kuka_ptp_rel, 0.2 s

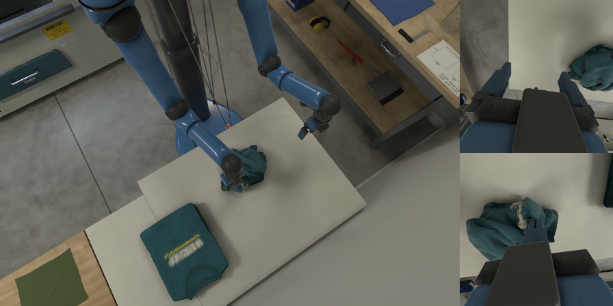R joints -11 19 80 -2 -93 11, 572 -131 127, 11 -2 -99, -2 -100 1, 3. L joints 5 26 89 0 -115 -5, 572 262 231, 0 0 -100, 0 -100 0, 94. Torso joints 818. Base. Camera 742 -259 1243, -25 16 -95, 53 85 0

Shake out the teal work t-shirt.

R: PTP_REL {A1 -2.49, A2 -1.40, A3 8.04, A4 -1.60, A5 -1.49, A6 1.97}
R: GRIP(0.1)
L: PTP_REL {A1 0.08, A2 -0.13, A3 0.28, A4 0.04, A5 -0.10, A6 -0.06}
